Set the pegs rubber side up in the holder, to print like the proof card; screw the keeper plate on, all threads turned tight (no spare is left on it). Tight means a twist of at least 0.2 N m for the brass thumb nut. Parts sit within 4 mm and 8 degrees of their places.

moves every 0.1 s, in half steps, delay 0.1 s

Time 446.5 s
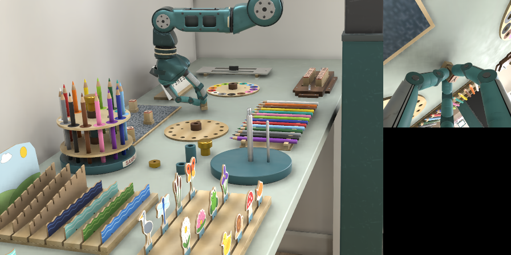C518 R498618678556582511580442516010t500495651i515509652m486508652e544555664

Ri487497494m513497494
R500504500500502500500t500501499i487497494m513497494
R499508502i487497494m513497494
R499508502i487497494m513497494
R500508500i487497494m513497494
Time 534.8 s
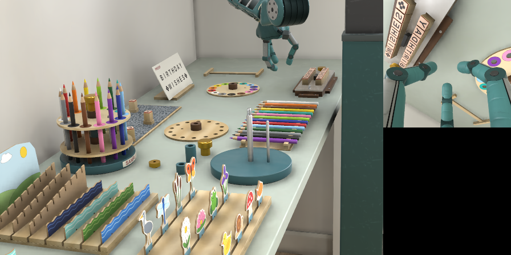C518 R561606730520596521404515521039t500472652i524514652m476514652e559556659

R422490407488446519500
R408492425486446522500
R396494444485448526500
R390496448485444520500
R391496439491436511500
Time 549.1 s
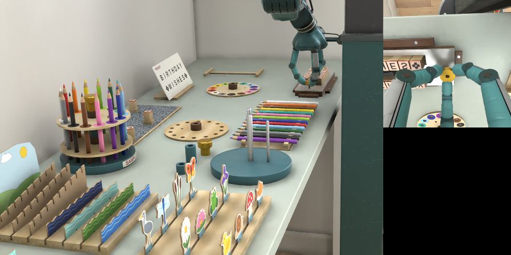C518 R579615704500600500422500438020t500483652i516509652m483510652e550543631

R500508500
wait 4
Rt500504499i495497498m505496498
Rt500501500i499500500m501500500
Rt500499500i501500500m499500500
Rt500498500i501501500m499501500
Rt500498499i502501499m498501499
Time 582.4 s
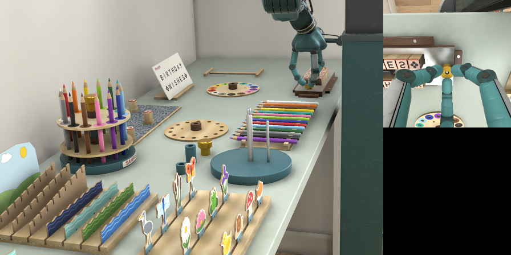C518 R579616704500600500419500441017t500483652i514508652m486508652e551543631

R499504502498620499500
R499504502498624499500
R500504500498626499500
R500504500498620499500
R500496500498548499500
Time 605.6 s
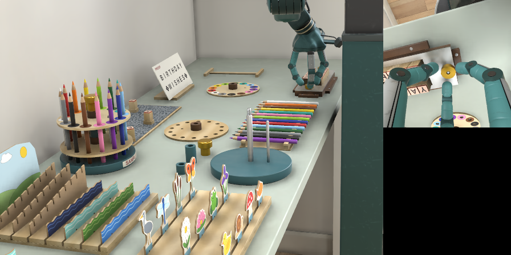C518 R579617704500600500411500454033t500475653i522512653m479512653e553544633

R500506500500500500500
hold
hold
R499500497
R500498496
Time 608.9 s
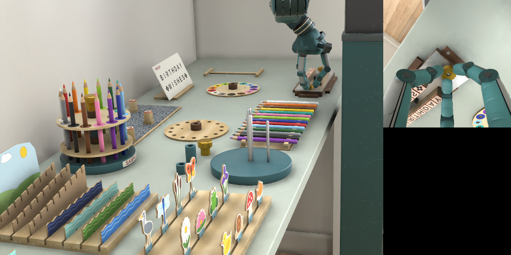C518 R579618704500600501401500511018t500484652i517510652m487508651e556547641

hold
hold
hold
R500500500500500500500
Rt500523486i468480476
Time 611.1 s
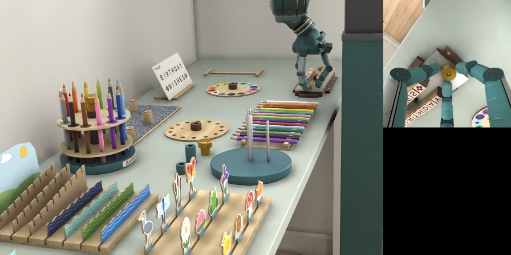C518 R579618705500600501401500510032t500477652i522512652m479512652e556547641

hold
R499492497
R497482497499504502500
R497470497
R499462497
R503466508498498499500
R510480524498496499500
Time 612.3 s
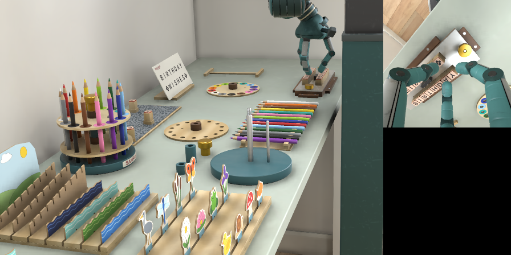C518 R584609717500600500400500505032t500476652i522512652m479512652e556549653

R541500610500484500500
R539502605500484500500
R535504593501484498500
R530504580501488498500
R525504565500490500500
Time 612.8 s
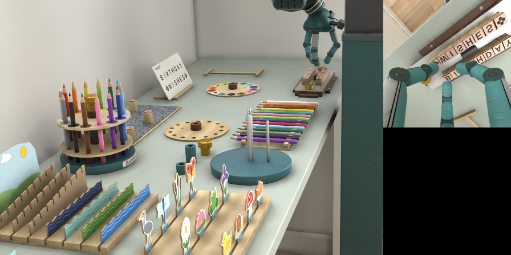C518 R594610744500600499400499490032t500476652i522512652m479512652e562547679

R518504546502492501500
R511506531
R506510518
R503516508
R500516500500498500500
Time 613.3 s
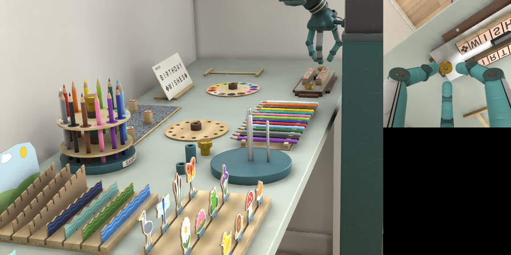C518 R598611756499600499401499485032t500476652i522512652m479512652e565544690

hold
hold
hold
R498510499501500498500
R497520501501498498500
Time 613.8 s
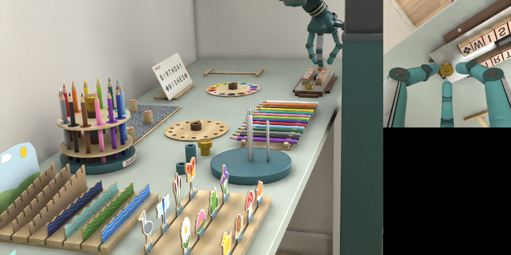C518 R598613756499600499401499484032t500476652i522512652m479512652e565544691

R497522501501498498500
R499518502
hold
R500504500
hold
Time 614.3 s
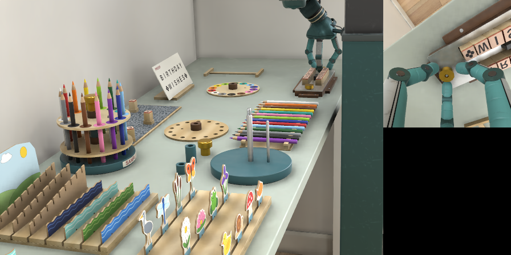C518 R598618756501600500401501483032t500476652i522512652m479512652e565544691

hold
Rt500504500i497498500m504498500
hold
Rt500504500i497498500m504498500
Rt500504500i496498500m504498500
Rt500504500m504497500
Rt500499500i496498500m500500499
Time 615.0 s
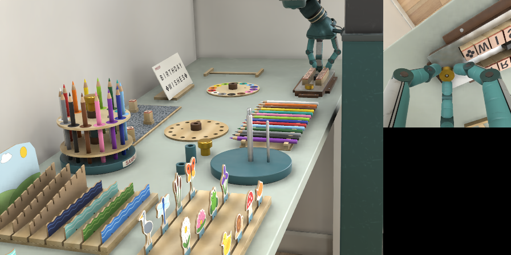C518 R598618756501600500401501483024t500480652i518511652m482510653e565544691

Rt500499500i496498500m500500499
Rt500506497i495497497m508495496
Rt500516493i483490490m520488489
Rt500521490i478487485m526485484
Rt500519491m525486485
hold
Ri479488487
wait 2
R499498502500518500500
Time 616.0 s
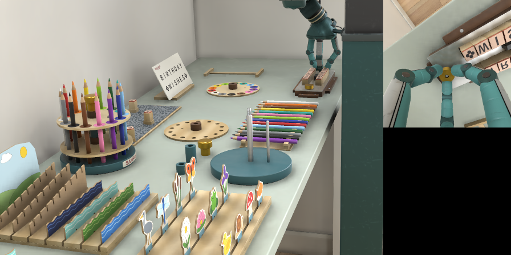C518 R598618756501600500401501483018t500483652i514508651m484509652e565544691

R499498502502536501500
R499498502500544500500
R499498502500548500500t500520489i476487484m528485482
R501498503500550500500t500523487i474485481m531483478
R499500502500550500500t500525486i471484479m534481475
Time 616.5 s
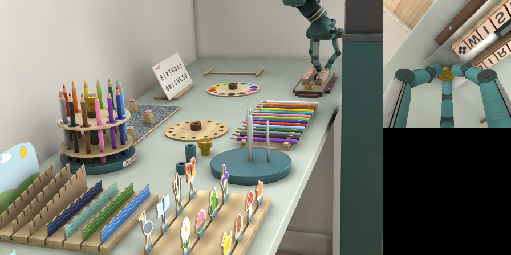C518 R598618756500600500401500511019t500483652i514508651m484510652e566542696

R503500499501550498500t500526485i472484479m532482476
R503500497500552500500t500527484m531483477
R502500496499548502500m530483477
R498500495499540502500
R495500496498526499500
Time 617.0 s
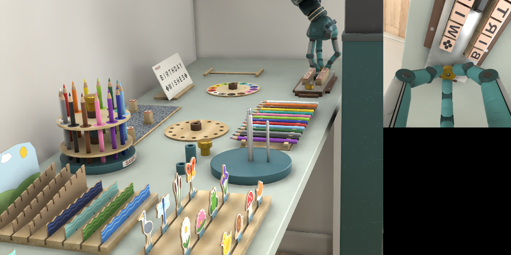C518 R598618757500600501414500551018t500484651i517510652m487508651e568537705

Rt500523487m530484478
Rm530484478
Rm530485478
R500500500500500500500m531485478
Rm531485478
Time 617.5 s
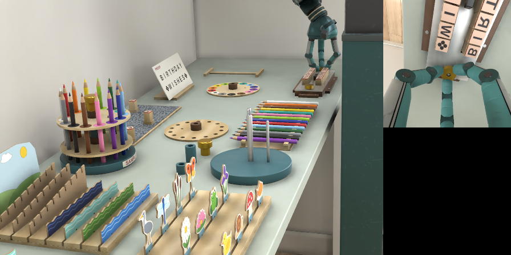C518 R598618757501600500420501559018t500484651i517510652m486508652e569535708

Ri468482478m531485478
Rm531486478
R500500500500500500500t501523487m531486478
Rt501523487m531486478
Rt501523487m531487478
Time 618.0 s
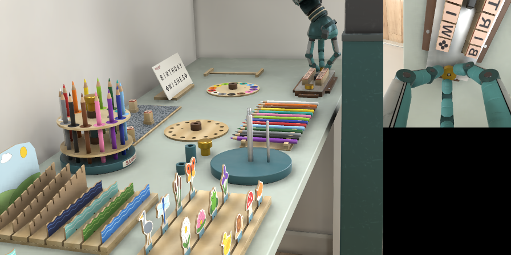C518 R599618757501600500418501558018t500484651i518510652m487508651e569535708

Rt501522487m531487478
Rt501521487i469482478m529486479
Rt500511495i484491492m516494492
Rt500499500i499500500m501500500
Ri501500500m499500500
R498500499t500499500i501500500m499501500
Rt500499499i501501499m499501499
Rt500497499i502501499m498501499
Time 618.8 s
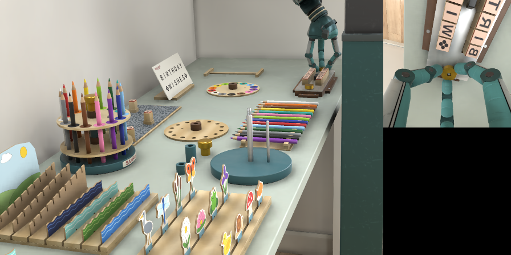C518 R599618757501600500419501558022t500482652i520511653m485509652e569535708

Rt500496499i503502499m497502499
Ri502501500m497502500
Rt500498501i500500501m497502501
Rt500498501
Rm498501501
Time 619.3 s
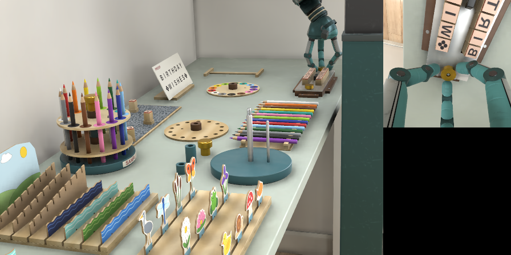C518 R598618757501600500419501558030t500477652i522513653m481511652e569535708

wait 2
R498488499500504500500t500496500i502501499m496502500
R497476497500506500500t500490500i507504499m492505500
R495464496t500485500i512507500m487507500
R497456497t500483500i516509500m485509500
R501454503t500482500i517510500m483510500
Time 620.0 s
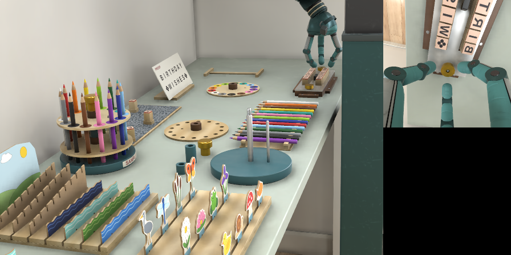C518 R598614756501600500420501561046t500468652i526515652m473515652e568536706

R505456504t500484500i516509500m485509500
R506452507
R505448509
R503456508
R502468505
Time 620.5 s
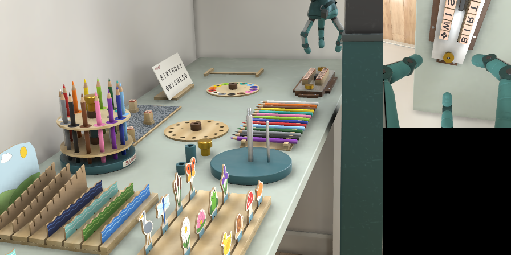C518 R599602757501600500420501561088t500447652i545526652m455526652e568537704

R501484503
hold
hold
R500500500
hold
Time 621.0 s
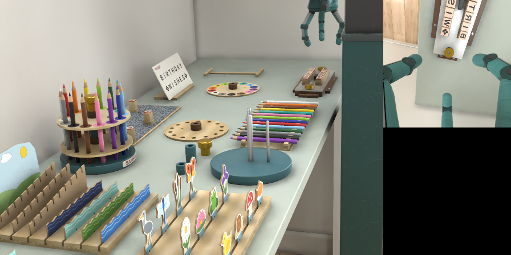C518 R599597758501600500420501561090t500447652i547527652m454527652e569537705

hold
hold
hold
hold
hold
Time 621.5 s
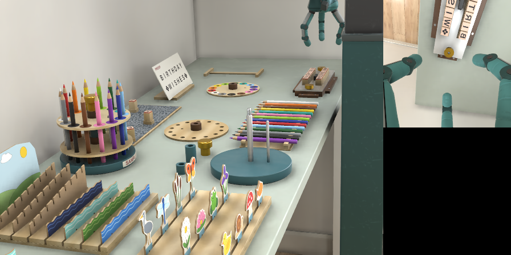C518 R599597758501600500420501561090t500447652i547527652m454527652e569537705

done
